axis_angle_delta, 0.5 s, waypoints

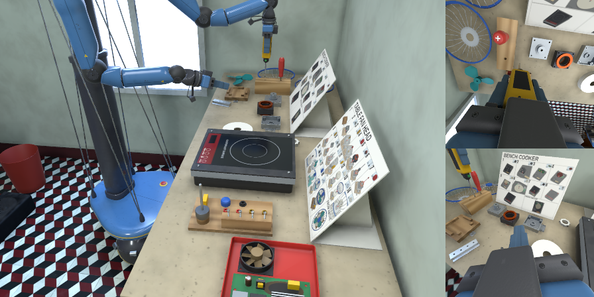R 524 113 189, 70 62 -36, 70 -68 20, 0. L 589 484 256, -1 -1 -100, 21 -98 1, 46. Base. Camera 1098 -1156 742, -36 77 -53, 91 41 -3

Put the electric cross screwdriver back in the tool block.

right position: 0.0 -0.1 0.0
left position: -1.8 4.6 -0.8; rotation: 0.14 -0.30 0.94 2.4; gripper: 3.4
base: -0.1 0.0 0.0
